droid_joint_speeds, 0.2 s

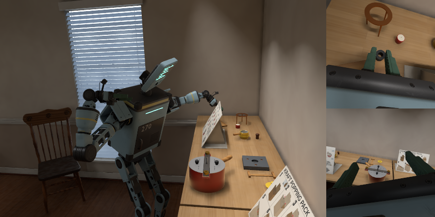R joints 60 63 50 140 -70 87 9, 255 -321 525, 81 58 -7, 57 -74 35, 110. L joints 138 127 -98 71 -88 57 -32, 170 882 154, 65 37 -67, 50 -87 1, 21. Torso joints 466. Base. Camera 1321 -1231 838, -64 72 -27, 75 65 -5

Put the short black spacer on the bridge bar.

[0.01, 0.01, 0.00, -0.01, 0.00, 0.00, 0.00, 0.00, -0.39, -0.15, 0.65, 0.10, -0.02, 0.38, 0.28, 1.00, -0.002, 0.000, 0.000, 0.00]
